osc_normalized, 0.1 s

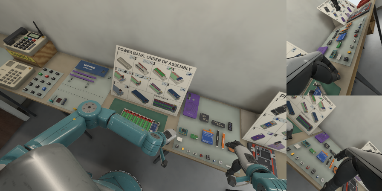R 400 -430 1007, 0 0 -100, 100 0 0, 96, tips 15 -12 123, 21 106 124, 4 106 125. L 424 -185 879, 5 -3 -100, -85 53 -5, 0, tips 15 -39 125, 16 -56 126, 6 -44 68. Base. Camera 202 -95 1620, 50 13 -86, 33 -94 5

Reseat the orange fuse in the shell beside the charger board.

[0.000, 0.000, 0.000, 0.000, 0.000, 0.000, -1.00, 0.000, 0.000, 0.000, 0.000, 0.000, 0.000, 0.000, 0.000, 0.000, 0.001, 0.004, 0.043, -0.001, -0.006, 0.007, 1.00, 0.000, 0.000, 0.000, 0.000, 0.000, 0.000, 0.000, 0.000, 0.000, 0.000, 0.000, 0.000]
